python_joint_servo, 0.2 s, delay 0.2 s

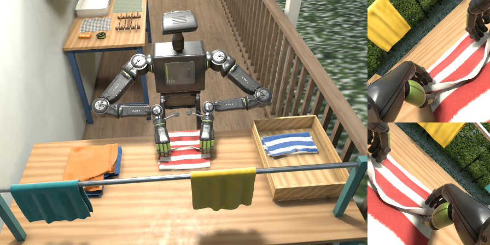R joints 59 44 -92 131 8 -79 84, 422 -94 833, 23 4 -97, 96 17 23, 27, tips 15 26 125, 21 68 125, 4 68 126, -12 68 122, -27 71 109. L joints 60 46 -92 132 9 -78 85, 419 98 836, 22 -5 -97, -96 17 -23, 27, tips 15 -26 124, 21 -68 125, 4 -68 125, -13 -68 122, -28 -70 109. Torso joints 391. Base. Camera 1649 -37 2119, -75 2 -66, 6 100 -3
right.servo_j([1.033, 0.773, -1.598, 2.288, 0.136, -1.374, 1.474])
right.gripper.move(0.027)
right.move_thumb(0.015, 0.026, 0.125)
right.move_index(0.021, 0.068, 0.125)
right.move_middle(0.004, 0.068, 0.126)
right.move_ring(-0.012, 0.068, 0.122)
right.move_little(-0.027, 0.071, 0.109)
left.servo_j([1.046, 0.794, -1.605, 2.304, 0.149, -1.362, 1.478])
left.gripper.move(0.027)
left.move_thumb(0.015, -0.026, 0.124)
left.move_index(0.021, -0.068, 0.125)
left.move_middle(0.004, -0.068, 0.125)
left.move_ring(-0.013, -0.068, 0.122)
left.move_little(-0.028, -0.070, 0.109)
torso.move(0.391)
base.move(0.000, 0.000, 0.000)

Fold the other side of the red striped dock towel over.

right.servo_j([1.031, 0.775, -1.600, 2.298, 0.130, -1.382, 1.476])
right.move_thumb(0.015, 0.026, 0.124)
left.servo_j([1.042, 0.798, -1.606, 2.314, 0.139, -1.366, 1.484])
left.move_index(0.021, -0.068, 0.126)
left.move_ring(-0.012, -0.069, 0.122)
left.move_little(-0.028, -0.071, 0.109)
base.move(-0.077, 0.002, 0.002)
